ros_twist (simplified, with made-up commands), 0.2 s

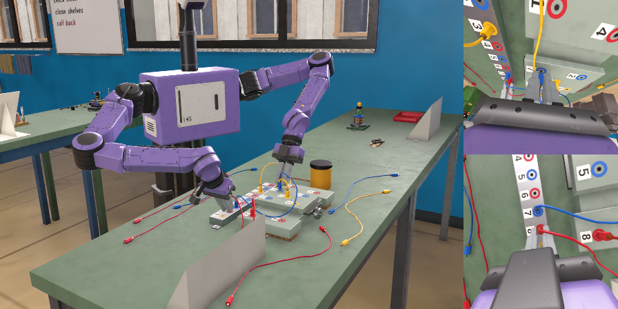R 406 -70 47, -20 45 -87, 91 41 0, 12. L 432 129 97, 20 -46 -87, 92 40 0, 12. Base. Camera 1517 -715 605, -82 49 -29, 52 85 -3

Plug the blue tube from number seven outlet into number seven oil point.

right_twist: {linear: {x: 0.000, y: 0.000, z: 0.000}, angular: {x: 0.00, y: 0.00, z: 0.00}}
right_gripper: {position: 0.000}
left_twist: {linear: {x: 0.001, y: 0.002, z: -0.028}, angular: {x: 0.00, y: 0.00, z: 0.00}}
left_gripper: {position: 0.000}
cmd_vel: {linear: {x: 0.000, y: 0.000}, angular: {z: 0.00}}
